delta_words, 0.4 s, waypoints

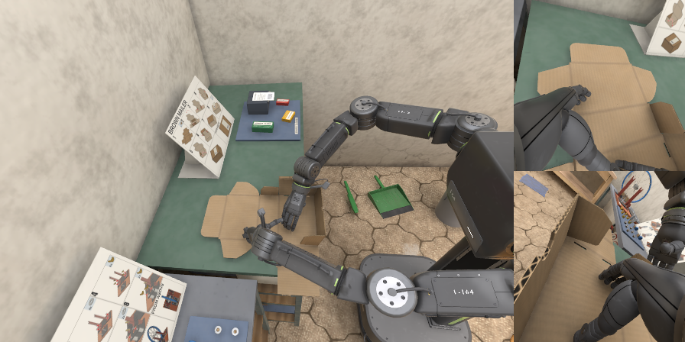R 63 830 486, -6 100 1, -45 -2 -89, 81, tips 13 -8 104, 18 86 105, 3 86 105, -11 86 103, -23 85 87. L -50 772 436, 42 57 71, 85 -53 -8, 81, tips 12 31 89, 18 -110 89, 3 -111 91, -10 -112 88, -26 -105 70. Base. Camera 844, -7 75 66, 100 10 0

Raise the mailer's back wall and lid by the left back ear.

R right 1 down 12 away 2 tipaway 1 tipright 1 close 15t502504502i500499500m499491502r500500500l500500500 L right 30 up 3 near 1 tipaway 0t499500500i500500500l501500500 B500500500
